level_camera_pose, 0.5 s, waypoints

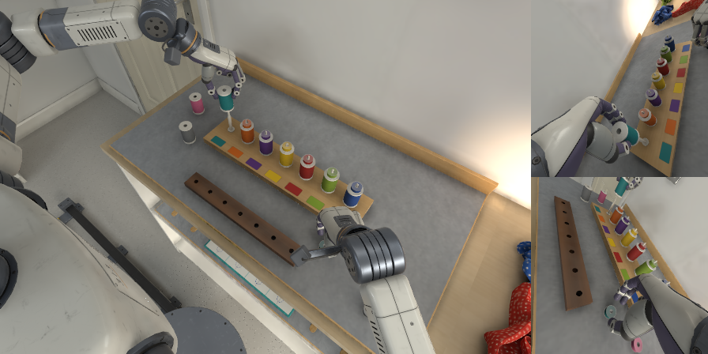R 123 628 262, 0 100 1, -10 0 99, 32, tips 15 23 124, 24 71 125, 6 71 125, -10 41 66, -21 39 59. L -109 506 605, 1 100 -1, -98 1 -19, 28, tips 15 -24 124, 24 -67 125, 7 -67 125, -10 -43 56, -22 -41 51. Camera 672, -1 82 57, 100 2 0
R531657316500600501490500599032t500500500i500500500m500500500r500500500l500500500 L473626401501600499402501481028t500500500i500500500m500500500r500500500l500500500

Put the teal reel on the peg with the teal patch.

R531661315500600500490500599032m500501500l499500499 L473631402500600498402500481013t501488498i499506498m500505498
